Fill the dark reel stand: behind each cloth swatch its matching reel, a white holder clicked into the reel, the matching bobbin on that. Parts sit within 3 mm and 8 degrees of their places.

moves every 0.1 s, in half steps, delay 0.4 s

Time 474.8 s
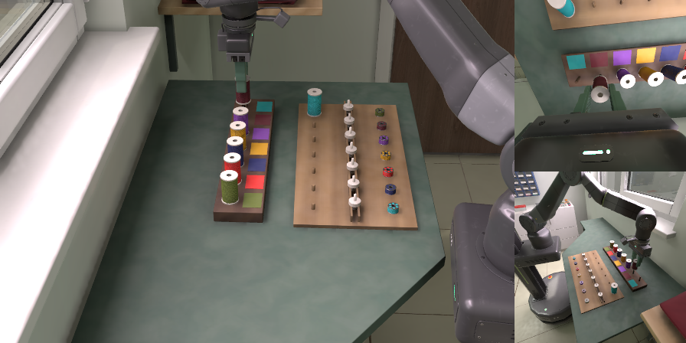C534 R488677585501600500493500400032e537577518

R503532499
R501540498
R501532498
R501520498
R501508498
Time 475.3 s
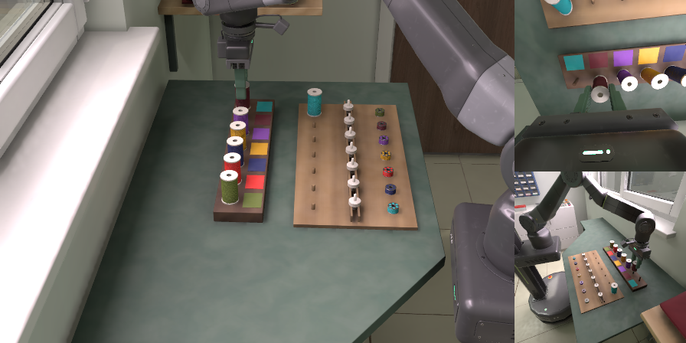C534 R488682584501600500493500400032e536578518

hold
hold
R501498498499500502512
hold
hold
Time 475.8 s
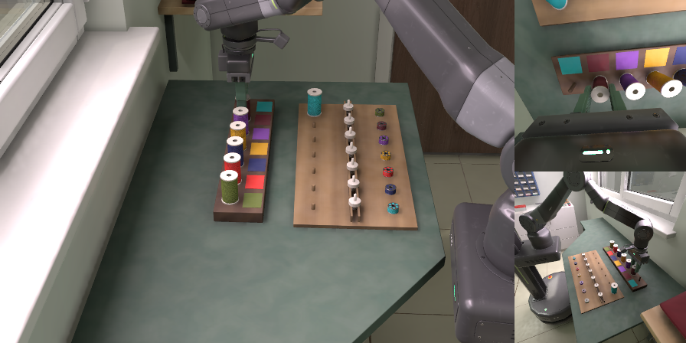C534 R488688584501600500493500400032e534582520

hold
hold
hold
hold
hold
R501482498
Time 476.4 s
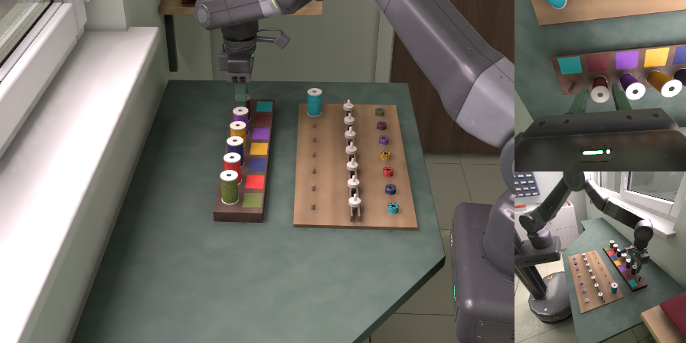C534 R488688584500600499493499400044e534582520

R503466497
R511448500
R523442504
R549446513
R574458520
R595476527
R603492529
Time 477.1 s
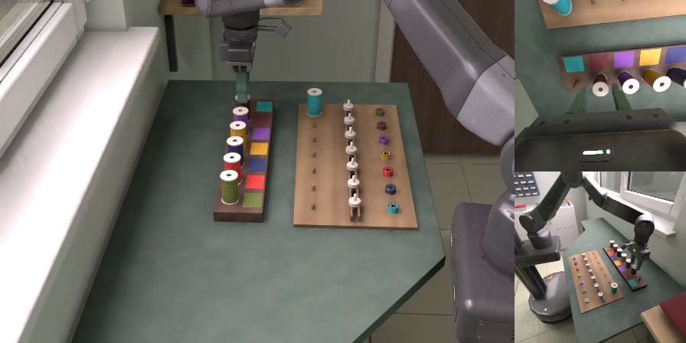C534 R489681585500600500493500400044e536579519

R605508530
R599518529
R580528523
R559534515
R532532506
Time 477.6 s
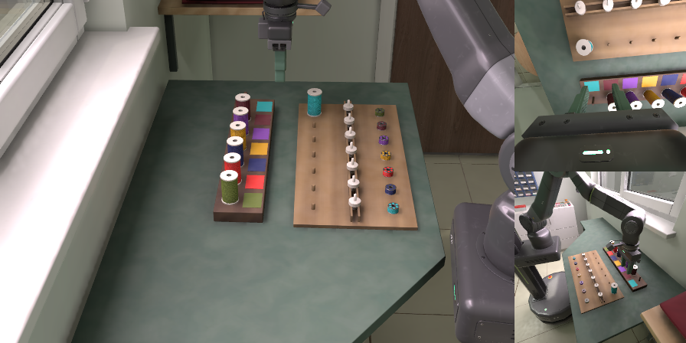C534 R511674591500600499493499400044e548569520

R512524503
R503514499
hold
hold
hold
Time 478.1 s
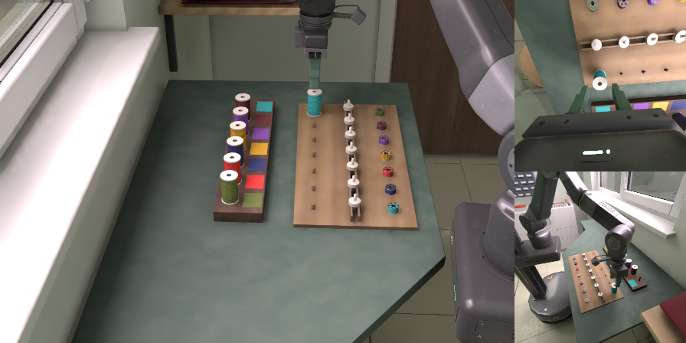C534 R527682596500600499493499400044e555569526

R500510496
R500522496
R501532498
R501534498
R501528498
R501516498
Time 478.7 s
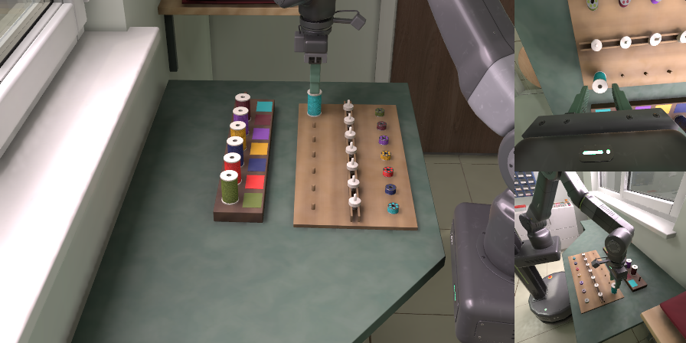C534 R527685596500600499493499400044e555571527

R501504498502500501500
hold
hold
R503498499500500500484
hold
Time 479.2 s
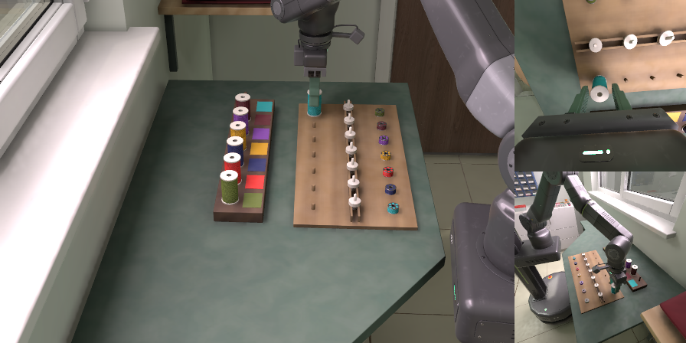C534 R527692596500600499493499400044e553574529

hold
hold
hold
hold
hold
hold
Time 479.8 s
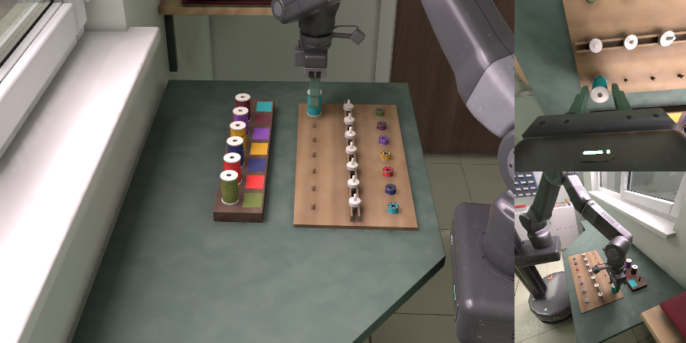C534 R527692596500600500493500400034e553574529

R501486498
R499470497
R494448499
R483436499
R456436500
R431442502
R412456505
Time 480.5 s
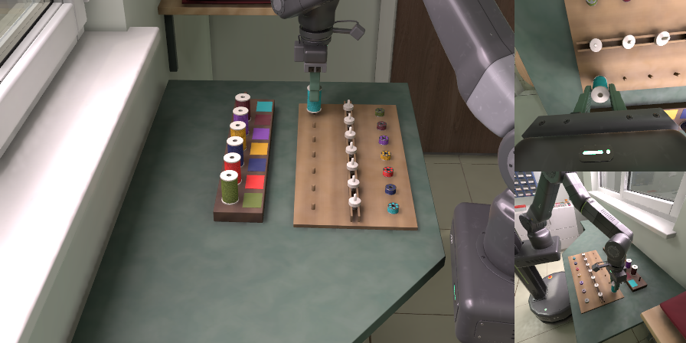C534 R527688596500600500493500400032e554573528

R404470505
R399482505
R405492506
R424502503
R445512501
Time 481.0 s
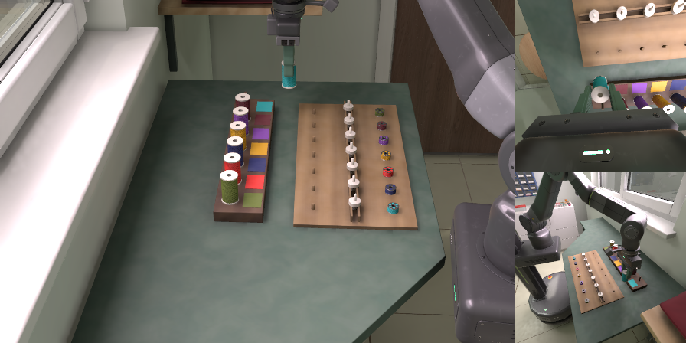C534 R510674597500600500493500400032e550572524

R470516500
R490518498
R501510498
hold
R501498498
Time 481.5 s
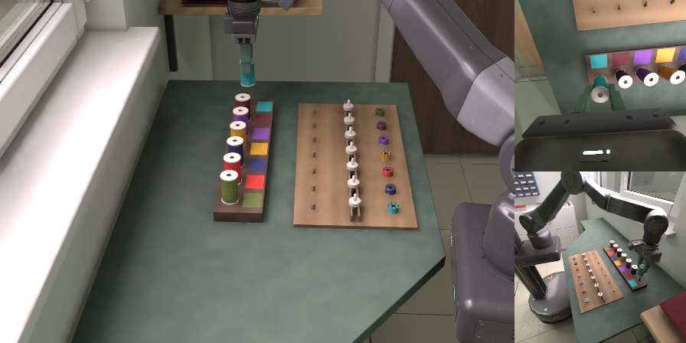C534 R490674599500600500493500400032e538584525

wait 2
R501504498
R501512498
R501518498
R503522499
R503532499
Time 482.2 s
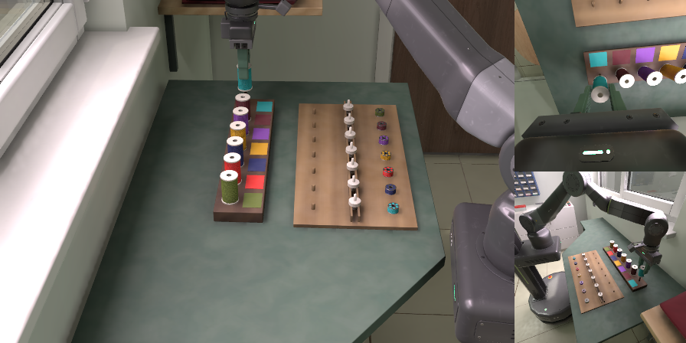C534 R489677599500600500493500400032e537586526

R501540498
R502532496
R502520496
R501508498
hold
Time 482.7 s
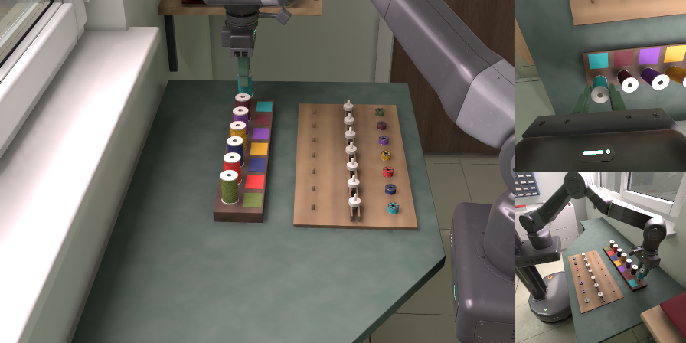C534 R489683599500600500493500400032e536589527

hold
hold
R501498498500500500512
hold
hold
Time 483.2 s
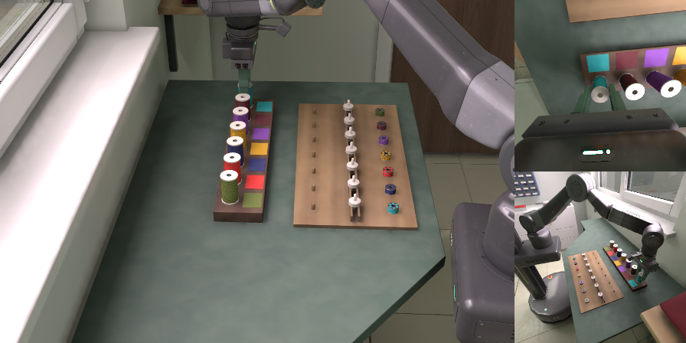C534 R489688599500600500493500400032e535591528

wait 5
R502484496
R503470497
R508456497
R516452498
R539456496
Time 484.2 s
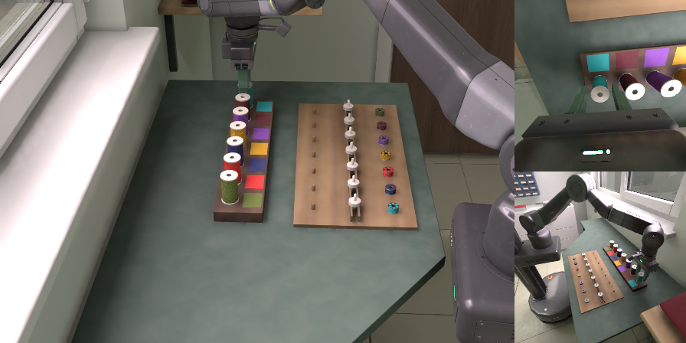C534 R489688599500600500493500400044e535591528

R564466494500500500476
R585482492
R595494492
R603504491
R603510491
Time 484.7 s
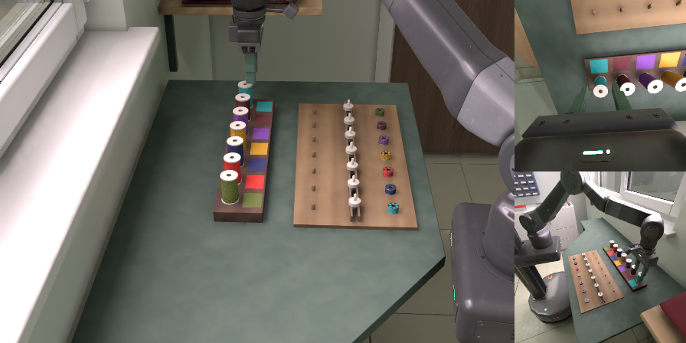C534 R495678598500600500493500400044e538584526

R603516491
R600520492
R595524492
R589526492
R576528492
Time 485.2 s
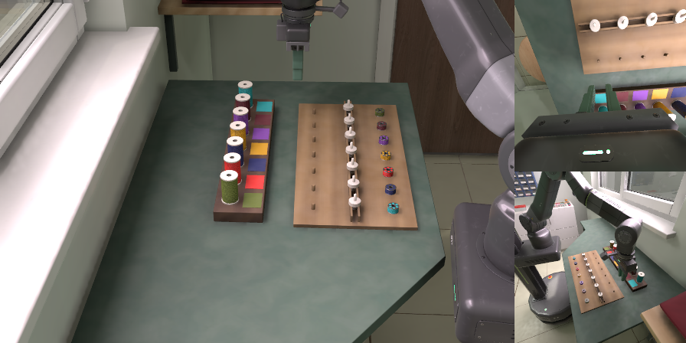C534 R520678597500600500493500400020e552571525

R555526494
R530522496
R512518499
R503512499
R501504498
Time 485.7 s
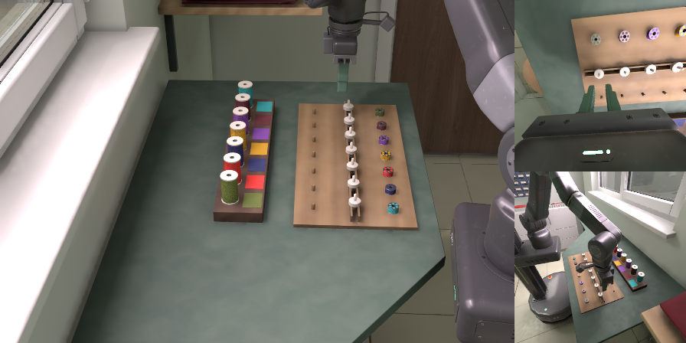C534 R543685595500600500493500400020e562566527

hold
hold
R501508498
R501516498
R501522498
R501520498
